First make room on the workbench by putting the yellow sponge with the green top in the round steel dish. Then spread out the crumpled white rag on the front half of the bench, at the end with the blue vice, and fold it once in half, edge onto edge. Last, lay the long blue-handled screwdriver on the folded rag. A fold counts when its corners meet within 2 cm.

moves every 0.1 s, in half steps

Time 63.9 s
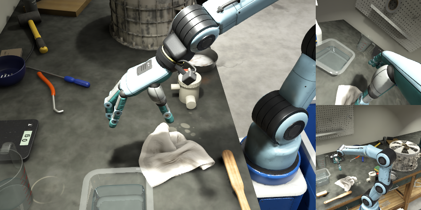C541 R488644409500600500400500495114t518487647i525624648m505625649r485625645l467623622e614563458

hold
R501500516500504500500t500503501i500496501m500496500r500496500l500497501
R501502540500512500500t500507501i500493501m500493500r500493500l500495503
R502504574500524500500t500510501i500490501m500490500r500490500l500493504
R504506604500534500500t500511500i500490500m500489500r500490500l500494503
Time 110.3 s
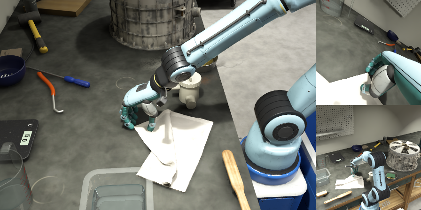C541 R484689450505600499404505529040t518527648i525585649m505584649r486585645l467586630e603571447

R507504499m500495500l500495500
R510504498t500505500i500494500m500495500r500495500l500495500
R510504498t500505500i500494500m500495500r500495500l500495500
R511504496t500505500i500494500m500495500l500495500
R510504498t500505500i500493500m500494500r500495500l500495500
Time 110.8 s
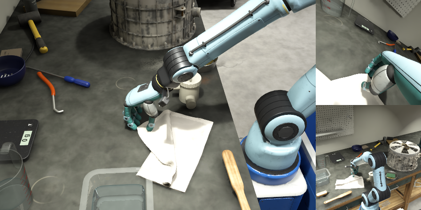C541 R485689450504600499404505529026t518534648i525579650m505576649r486578645l467579630e604571447

R510504498t500505500i500493500m500495500r500495500l500495500
R510504498t500505500i500492500m500494500l500495500
R512504497t500506500i500492499m500494500r500495500l500495500
R512504497t500506500i500491499m500494500r500495500l500495500
R511504496t500506499i500492499m500494499l501495500
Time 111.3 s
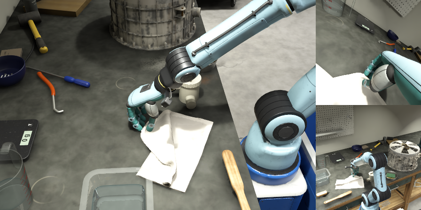C541 R487689449505600499404505529008t518542648i525568649m505567649r486570645l467571630e606571447

R510502498t499506500i500494500m500494500r500495500l501494500
R508502497t499505500i500494500m500495500r500495500l500495500
R510502498t500505500i500494500m500495500l500495500
Rt500506499i500492498m500494499r500495500l500495500
R507504499t500508499r500495500l500495500
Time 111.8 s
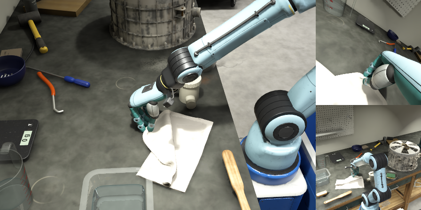C541 R488689449505600499404505529000t518545649i526564651m504561650r486563645l467563630e608571447

Rt500507498i499493498m500497499r500494500
R504504500t501515495i498489496m501495497r500495500
Rt502523491i498484494m501492496
Rt503525491i498483494
hold
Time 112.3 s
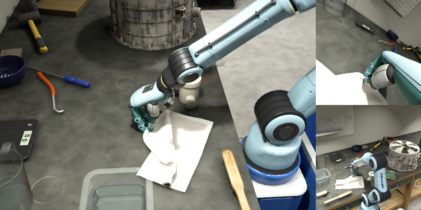C541 R489689449505600499404505529000t517546649i525563651m504561650r486557645l467560630e608571447

R504500500500498500500
R517480501501492503500
R534458503502484505500
R551440504501474507500
R564432504501468507500
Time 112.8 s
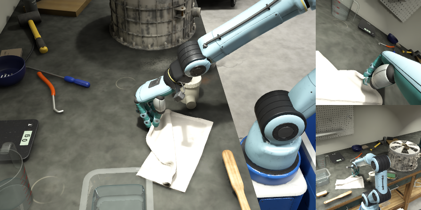C541 R494683449502600500402502520000t517545649i525563650m504560650r486557645l467560630e615570447

R575438505499464506500
R583450507500462504500
R588462507499460502500
R595484506500456500500
R599502505500452500500
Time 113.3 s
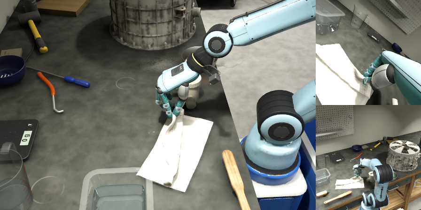C541 R510675450500600500400500494000t518545649i525563650m504560650r486557645l467560630e637574438

R595522506500454500500m501493496
R584532505500458500500
R569538504498466499500
R556538503498474499500
R547538503498482499500e493530441
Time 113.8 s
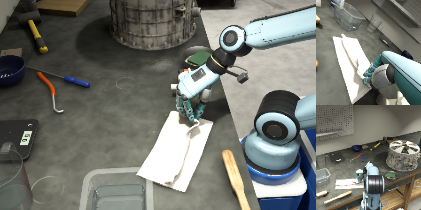C541 R525681451499600500405500470000t518545649i525563650m505560650r486557645l467560630e643583420

R539534503500486500500e496534452
R528526502e499532464
R517516501e501526479
R508508502501498498500e502516492
hold
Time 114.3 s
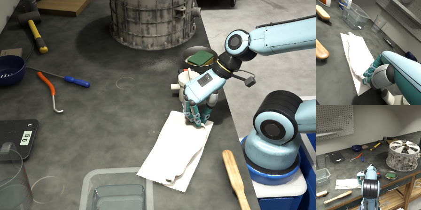C541 R530685451500600500406500466000t518545649i525563650m505560650r486557645l467560630e643589413

hold
hold
hold
R502500501502500496500t502521492i499487495m500496497r499503500l500502500
R502500501502500492500t501505496i500501499m500508499r499509500l499509501
R502500501503500488500t500487499i500516500m500519500r499522501l499524501
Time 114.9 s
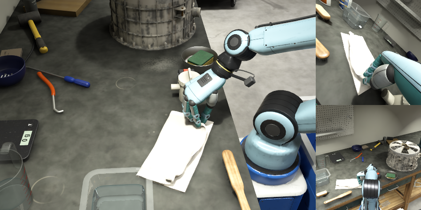C541 R530685452501600501406502465000t518546649i525564651m504561649r485560645l467563630e643589414

R504498502505500485500t500480499i500521499m500525501r500526501l501525500
R506498501506500483500t500478500i500520499m500518500r501518500
R512498503507500481500t500488500i500511499m500509499r501510499l501508499
R517498506506500483500t500497500i500503499r500503499
R524498509507500486500
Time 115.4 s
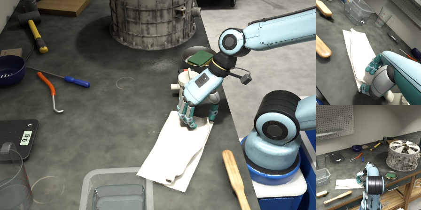C541 R532685452512599504407513466043t518525648i525586649m504585649r485586645l467588630e643584420

R533500514504500491500
R541500515
R545500517
R545500517
R541502515
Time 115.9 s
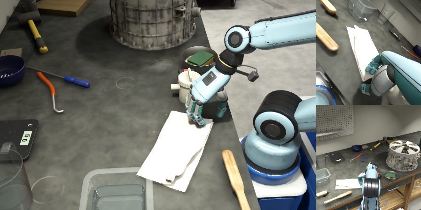C541 R539685455516599506407517466042t518526648i525585649m504586649r485586645l467588630e644587412

R538502514
R532504511
R526504510e488524452
R521504508e489526462
R514504507e491526472
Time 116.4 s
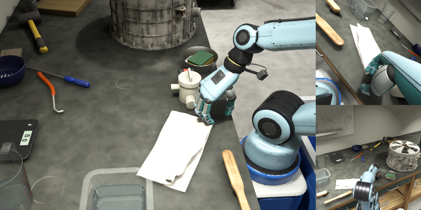C541 R546686457516599506407517466042t518526648i525586649m504586649r485586645l467588630e642591401

R509504504
hold
hold
hold
R500476500i500500501
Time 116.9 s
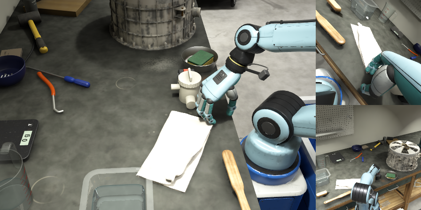C541 R547686458516599506408517466042t518526648i525586649m504586649r485586645l467588630e641593399

R499450497
R487430485500506500500
R475426468500512500500
R464446454500518500500
R459468447500520500500
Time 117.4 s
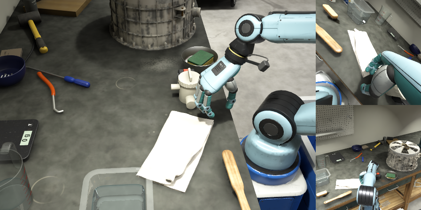C541 R544675454517598506406518471042t518526648i525586650m504586649r485586645l467588630e651593406

R458486444500522500500
R456494444499522502500
R454498443499524502500
R453498440499524502500
R452498437499524502500
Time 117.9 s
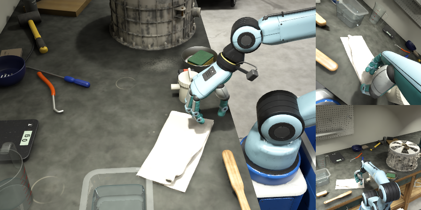C541 R535674444518598504403519485042t518526648i525586650m504586649r485586645l467588630e660590439

R450498434496526503500
R444500427496528503500
R437500419496530503500
R430500409499534502500
R422500398499538502500
